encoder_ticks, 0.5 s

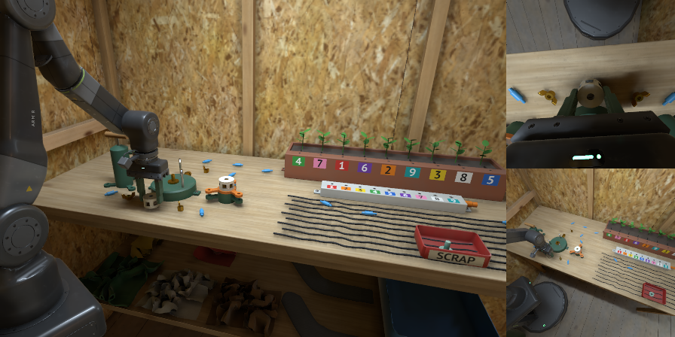R joints -22 26 108 0 47 -5, 426 83 894, 0 1 -100, -46 89 1, 46. Torso joints 412. Base. Camera -8 -716 1341, 69 62 -38, 67 -74 0
1792,2340,3272,2054,2578,1990,46,412,0,0,2048

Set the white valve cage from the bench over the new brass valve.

1792,2272,3133,2052,2786,1993,33,412,0,0,2048
